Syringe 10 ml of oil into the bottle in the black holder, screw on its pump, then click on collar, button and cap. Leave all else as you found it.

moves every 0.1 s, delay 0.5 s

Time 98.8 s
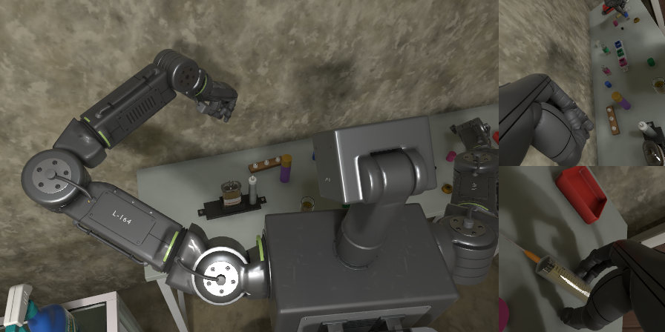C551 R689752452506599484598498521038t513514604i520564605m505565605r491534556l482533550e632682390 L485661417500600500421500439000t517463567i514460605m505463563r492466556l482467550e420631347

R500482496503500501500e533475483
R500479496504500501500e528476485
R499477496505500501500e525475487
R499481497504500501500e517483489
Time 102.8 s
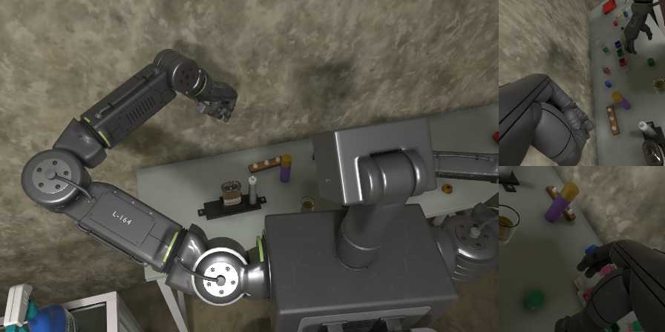C551 R575727418502600501437500578061t512502605i520576605m505576605r491534556l482533550e657661370 L485661417500600500421500439000t517463567i514460605m505463563r492466556l482467550e420631347

R465505491499485501500
hold
R496500498
hold
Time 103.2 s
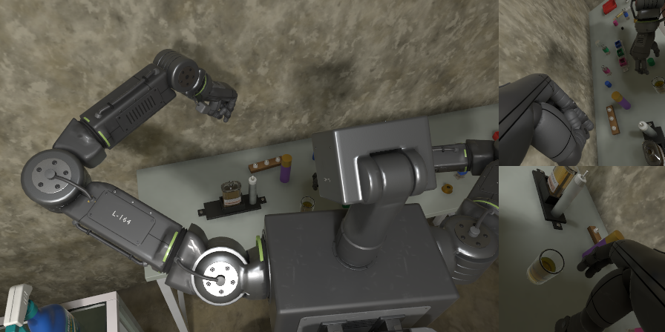C551 R553731412501600500415501553061t512502605i520576605m505576605r491534556l482533550e645663385 L485662417500600500421500439000t517463567i514460605m505463563r492466556l482467550e420631347

hold
hold
hold
R501500500
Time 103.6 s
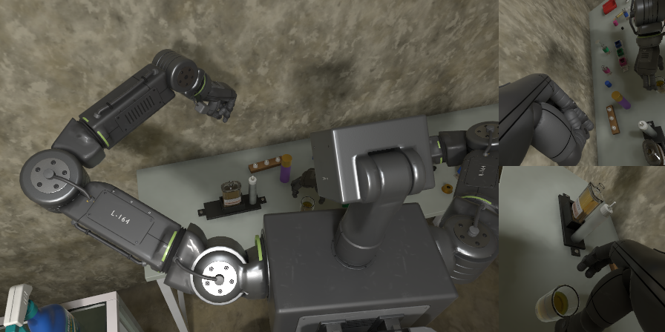C551 R542733410500600499408501538061t512502605i520576605m505576605r491534556l482533550e633663393 L485662417500600500421500439000t517463567i514460605m505463563r492466556l482467550e420631347

hold
hold
R501500499
hold
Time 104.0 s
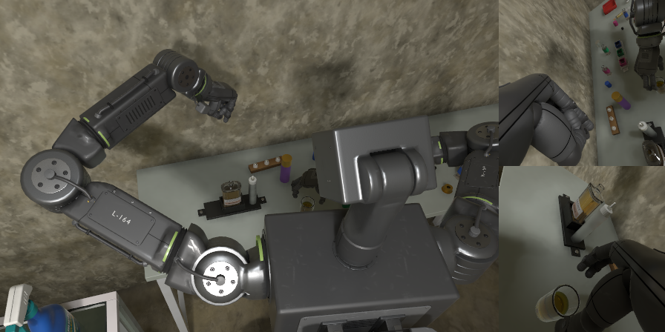C551 R542733410500600499408500538061t512502605i520576605m505576605r491534556l482533550e633663393 L485662417500600500421500439000t517463567i514460605m505463563r492466556l482467550e420631347

hold
R501507500501500500500t500502500i499498500m500499500
R501514502t500509500i499495500m500496500r500500499l501500499
R501519502t500502500i500498500m500499500r501500500l501500500
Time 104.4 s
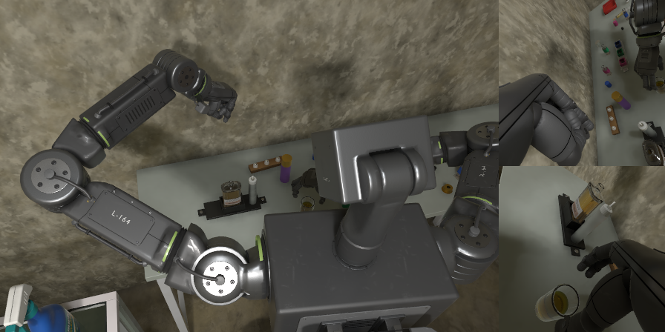C551 R542733410500600499408500538061t512502605i520576605m505576605r491534556l482533550e634663393 L485662417500600500421500439000t517463567i514460605m505463563r492466556l482467550e420631347

R501519501t501510500i500494500m500494500r500500499l500500499
R500516499t500498500i500501500m500499500r500500501l500500501
R500513499
R500508498m500502500
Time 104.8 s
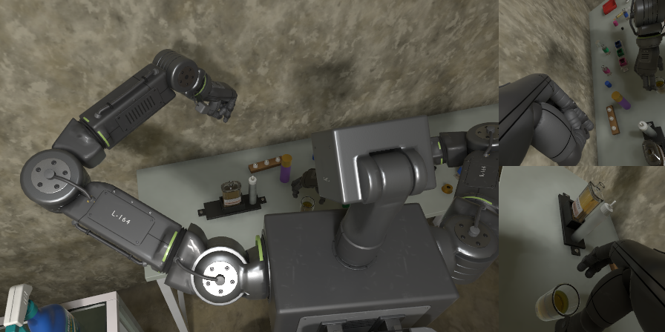C551 R542734410500600500408500538060t512503604i520575605m505576605r491534556l482533550e633663393 L485662417500600500421500439000t517463567i514460605m505463563r492466556l482467550e420631347

hold
Rr500500499
Rt500499500
hold
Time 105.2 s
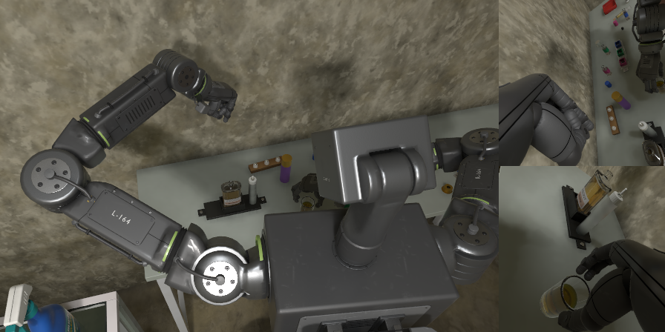C551 R542741411500600500408500538050t513509605i520572605m505572605r492534555l482533550e633667393 L485662417500600500421500439000t517463567i514460605m505463563r492466556l482467550e420631347

Rt500503500i500496500m500497500
Rt500504500i500494500m500495500
Rt500504500m500495500
Rt500504500i500495500m500495500
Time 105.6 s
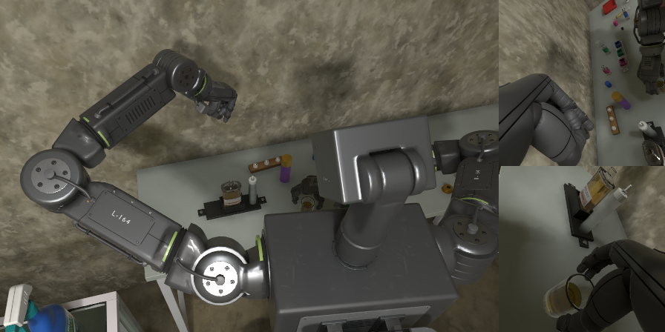C551 R542742411500600500408500538055t512506605i520573605m505574605r492534556l482533550e632669393 L485662417500600500421500439000t517463567i514460605m505463563r492466556l482467550e420631347

Rt500504500i500495500m500495500
Rt500504500i500495500m500495500
Rt500504500i500495500m500495500
Rt500504500i500496500m500495500
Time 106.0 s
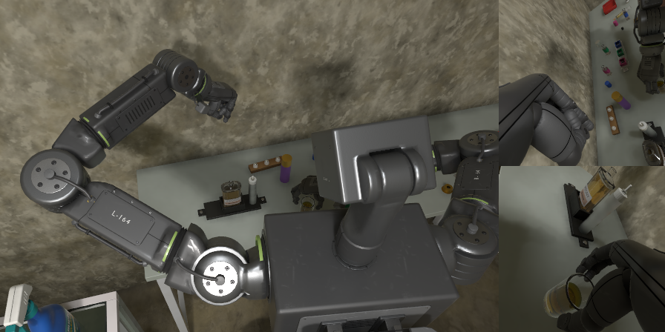C551 R542742411500600500408500538049t513508605i520569605m505570605r492534555l482533550e632669393 L485662417500600500421500439000t517463567i514460605m505463563r492466556l482467550e420631347

Rt500499500i500498500m500495500
Rt500501500i501500500m500499500
Rt500507499i500498500m500498499l500500499
Rt501513498i500495499m500497498r500500498l501500498
